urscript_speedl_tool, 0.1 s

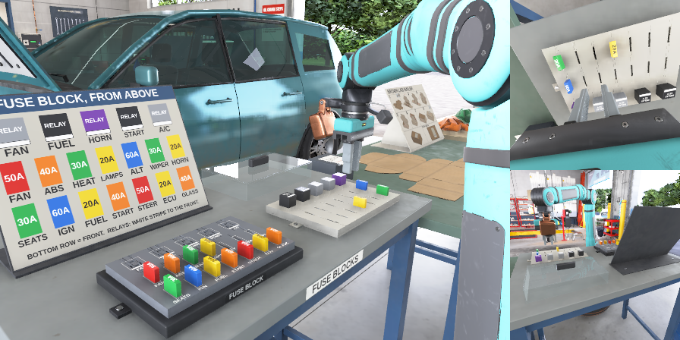R 235 264 932, 0 100 -1, -68 -1 -73, 24. Camera 354, 0 28 96, 100 -1 0

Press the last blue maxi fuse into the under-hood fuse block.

speedl(in_tool([-0.002, -0.100, 0.047, 0.00, 0.00, 0.00]), a=5)
rq_move(200)
